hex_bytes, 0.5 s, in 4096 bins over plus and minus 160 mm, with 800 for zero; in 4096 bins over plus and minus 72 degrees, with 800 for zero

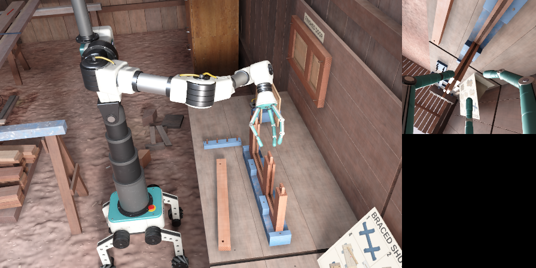R 224 953 1136, 6 70 -72, 99 3 12, 67, tips 0 -40 199, 34 20 199, -34 20 199. Base. Camera 1972, -3 62 79, 100 5 0

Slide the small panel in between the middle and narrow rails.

83380F7A68017F57FF9D1800800800800800800800800800BABC637E1
